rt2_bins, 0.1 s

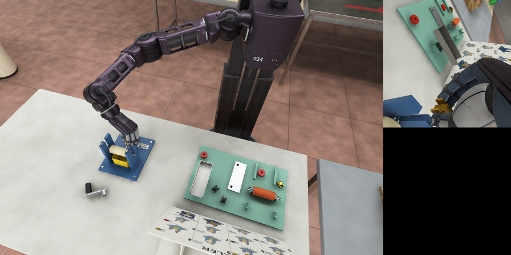R 465 -486 180, 30 -5 -95, 18 98 1, 14, tips 13 26 105, 17 52 105, 4 53 105, -11 47 102, -23 49 92. Base. Camera 891 -237 860, -60 -4 -80, -9 100 3

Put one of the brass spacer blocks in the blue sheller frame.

0 128 128 127 128 128 128 255 129 127 128 128 129 128 128 128 128 128 128 128 128 128 128 128 128 128
